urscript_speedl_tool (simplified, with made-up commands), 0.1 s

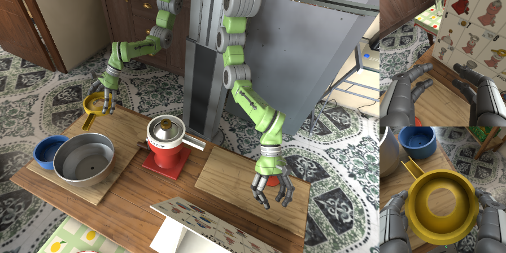R -372 706 727, -46 80 -39, -65 0 76, 126, tips 19 -74 145, 18 70 147, -18 70 147, -18 -74 146. L 297 657 263, 11 71 -70, -99 0 -15, 40, tips 18 28 147, 18 -28 147, -18 -28 146, -18 28 146. Base. Camera 807, 4 76 65, 100 -5 0

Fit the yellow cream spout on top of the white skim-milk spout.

right: speedl(in_tool([0.045, -0.072, -0.110, 0.42, 0.00, -0.57]), a=5)
right: rq_move(26)
right: set_thumb([0.000, 0.000, 0.000])
right: set_index([0.000, 0.000, 0.000])
right: set_middle([0.000, 0.000, 0.000])
right: set_ring([0.000, 0.000, 0.000])
left: speedl(in_tool([0.000, 0.000, 0.000, 0.00, 0.00, 0.00]), a=5)
left: rq_move(175)
left: set_thumb([0.000, 0.000, 0.000])
left: set_index([0.000, 0.000, 0.000])
left: set_middle([0.000, 0.000, 0.000])
left: set_ring([0.000, 0.000, 0.000])
set_base([0.000, 0.000, 0.00])
